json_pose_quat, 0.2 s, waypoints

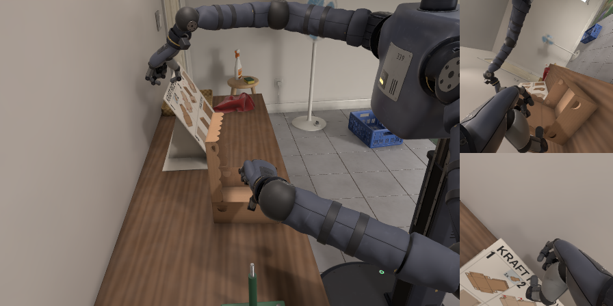R 732 -271 275, -4 -23 -97, 99 13 -7, 18, tips 17 24 107, 17 70 108, 6 43 74, -10 40 66, -21 39 59. L 472 148 141, 38 -49 -78, 19 87 -45, 29, tips 16 -17 107, 16 -78 107, 6 -43 75, -10 -40 66, -21 -39 60. Base. Camera 498 826 636, 3 -87 -50, -100 -1 -5
{"right": {"position": [0.732, -0.271, 0.275], "rotation": [0.062, 0.651, 0.750, -0.098], "gripper": 0.018, "thumb": [0.017, 0.024, 0.107], "index": [0.017, 0.070, 0.108], "middle": [0.006, 0.043, 0.074], "ring": [-0.010, 0.040, 0.066], "little": [-0.021, 0.039, 0.059]}, "left": {"position": [0.472, 0.148, 0.141], "rotation": [0.213, 0.043, 0.944, -0.250], "gripper": 0.029, "thumb": [0.016, -0.017, 0.107], "index": [0.016, -0.078, 0.107], "middle": [0.006, -0.043, 0.075], "ring": [-0.010, -0.040, 0.066], "little": [-0.021, -0.039, 0.060]}, "base": [0.000, 0.000, 0.000]}

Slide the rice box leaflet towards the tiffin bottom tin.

{"right": {"position": [0.737, -0.273, 0.273], "rotation": [0.057, 0.652, 0.750, -0.100], "middle": [0.006, 0.043, 0.075]}, "left": {"index": [0.016, -0.077, 0.107], "middle": [0.006, -0.043, 0.074]}}
